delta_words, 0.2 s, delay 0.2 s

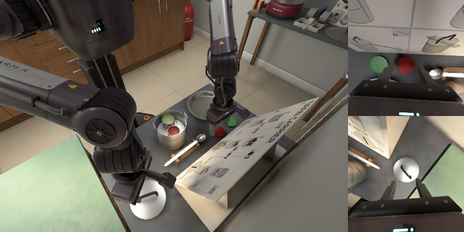R -102 477 132, 0 100 0, -25 0 -97, 54. L 170 579 390, 7 99 -10, -81 0 -59, 66. Camera 612, -2 78 62, 100 3 0

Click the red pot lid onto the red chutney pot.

R right 0 L down 19 near 1 tipaway 0
